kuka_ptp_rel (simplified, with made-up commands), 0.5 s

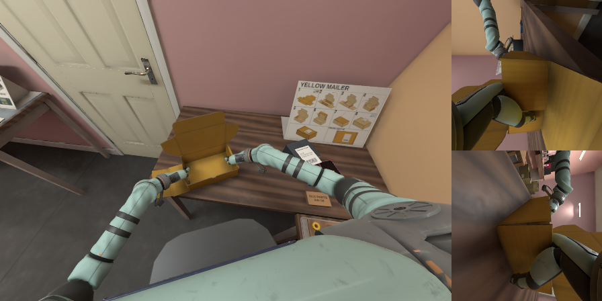R joints 21 41 -42 92 84 -34 -78, 462 -141 825, 61 12 -79, -5 99 11, 20, tips 13 13 105, 18 45 106, 3 45 106. L joints 9 23 -29 95 69 -34 -82, 449 83 829, 70 -15 -70, -2 97 -23, 0, tips 12 -34 104, 18 -43 106, 5 -45 105. Torso joints 333. Base. Head -14 52. Camera 84 -17 1454, 56 -15 -81, -24 -97 1

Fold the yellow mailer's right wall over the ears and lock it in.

R: PTP_REL {A1 -0.16, A2 -0.03, A3 -0.01, A4 0.07, A5 -0.21, A6 0.10, A7 0.00}
R: GRIP(0.0)
R: SET_thumb({thumb_x 2.2, thumb_y 33.3, thumb_z -9.6})
R: SET_index({index_x -1.7, index_y -15.0, index_z -9.0})
R: SET_middle({middle_x 0.7, middle_y -12.0, middle_z -5.3})
L: PTP_REL {A1 0.59, A2 0.36, A3 0.17, A4 0.13, A5 0.39, A6 -2.08, A7 3.06}
L: GRIP(2.8)
L: SET_thumb({thumb_x -4.1, thumb_y 27.5, thumb_z 12.3})
L: SET_index({index_x 3.0, index_y -20.4, index_z 8.8})
L: SET_middle({middle_x 1.4, middle_y -11.9, middle_z 4.6})
